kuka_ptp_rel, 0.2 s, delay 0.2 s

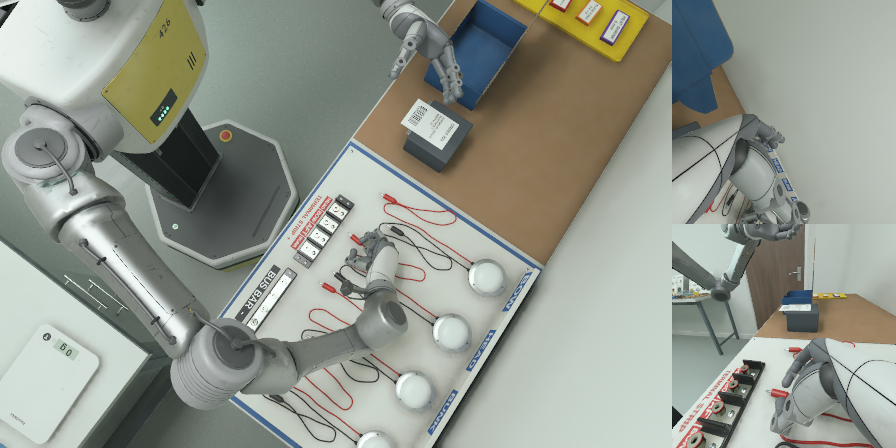R joints 83 42 -124 75 1 53 104, 555 -79 31, -60 15 -79, 24 97 0, 7, tips 17 33 121, 19 66 122, 7 47 79, -10 44 70. L joints 10 42 9 126 -110 49 -82, 546 188 329, 30 -95 9, -90 -25 35, 104, tips 9 10 133, 25 -112 135, 6 -113 135, -11 -113 131. Torso joints 765. Base. Camera 568 -260 1093, -7 19 -98, 90 43 2

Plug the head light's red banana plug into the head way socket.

R: PTP_REL {A1 -1.26, A2 -1.28, A3 0.16, A4 -1.37, A5 0.15, A6 -0.33, A7 -0.51}
R: GRIP(10.9)
